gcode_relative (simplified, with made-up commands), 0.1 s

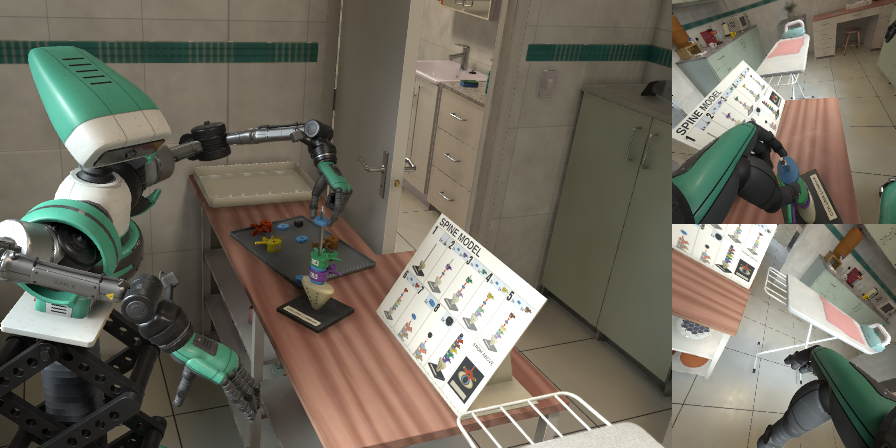R 370 -456 227, 0 0 -100, 100 0 0, 96, tips 15 -12 123, 21 106 124, 4 106 125, -13 107 122, -28 104 102. L 538 193 272, -25 -28 -93, -76 66 1, 24, tips 16 -20 124, 15 -74 126, 6 -44 68, -10 -41 60, -21 -41 55. Base. Camera 495 -1347 958, 5 91 -41, 100 -2 7

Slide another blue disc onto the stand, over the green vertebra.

T2 G91 G1 X-0.4 Y0.2 Z-17.4 A0.0 B0.0 C0.0 S8.7
